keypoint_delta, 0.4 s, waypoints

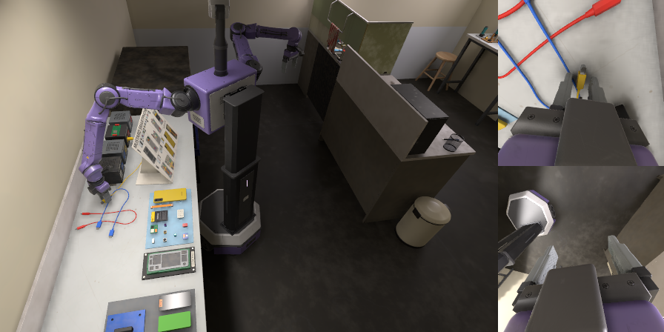R 305 829 1728, 0 100 0, 69 0 72, 94. L -649 1134 861, 0 100 0, -85 0 52, 32. Base. Camera 1154, 4 71 70, 100 -6 0

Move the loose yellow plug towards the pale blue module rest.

R500500500 L503498500516500489477501513 B500500500
